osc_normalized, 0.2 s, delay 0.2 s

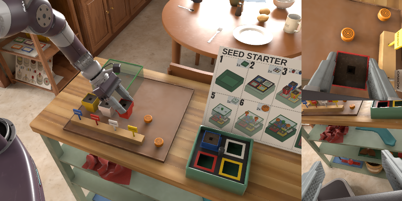R 290 -216 1024, 33 80 -50, 92 -40 -4, 94. L 433 375 925, 46 -45 -76, -71 -70 -1, 50. Base. Camera 284 -286 1609, 25 66 -71, 92 -39 -4

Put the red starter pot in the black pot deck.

[0.000, -0.002, 0.000, 0.000, 0.000, 0.000, -1.00, 0.118, -0.239, 0.038, 0.000, 0.000, 0.000, 0.19, 0.000, 0.000, 0.000]
